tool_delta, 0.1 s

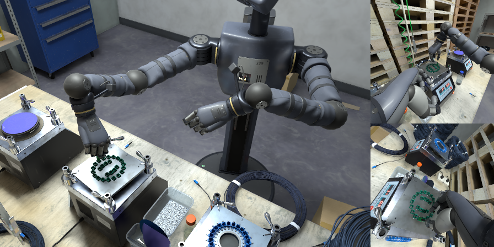R -271 708 675, -22 97 7, 63 20 -75, 9, tips 15 29 125, 15 64 126, 7 43 74, -10 40 66, -22 39 59. L 35 627 731, -40 80 46, 84 12 52, 18, tips 17 -24 107, 17 -70 108, 7 -44 74, -10 -40 66, -21 -39 60. Camera 1024, 1 66 75, 100 -1 0

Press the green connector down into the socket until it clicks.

R500502504500500500499t500500500i500500500m500500500r500500500l500500500 L500500500500500500499t500500500i500500500m500500499r500499499l500500500
